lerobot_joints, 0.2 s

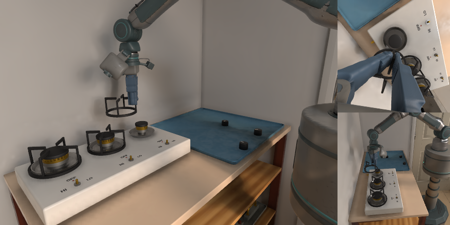R joints -30 52 69 0 58 -27, 627 350 198, 1 0 -100, -84 54 0, 5. Torso joints 317. Base. Camera -118 664 387, 81 -51 -28, -54 -84 -3
{"j1.pos": -30.4, "j2.pos": 52.2, "j3.pos": 69.2, "j4.pos": 0.0, "j5.pos": 58.0, "j6.pos": -27.3, "grip.pos": 6, "t1.pos": 317.1, "forward.pos": 0.0, "left.pos": 0.0, "turn_left.pos": 0.0}

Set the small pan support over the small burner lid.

{"j1.pos": -30.0, "j2.pos": 51.1, "j3.pos": 71.4, "j4.pos": 0.1, "j5.pos": 56.7, "j6.pos": -27.7, "grip.pos": 3, "t1.pos": 317.2, "forward.pos": 0.0, "left.pos": -0.1, "turn_left.pos": 0.0}
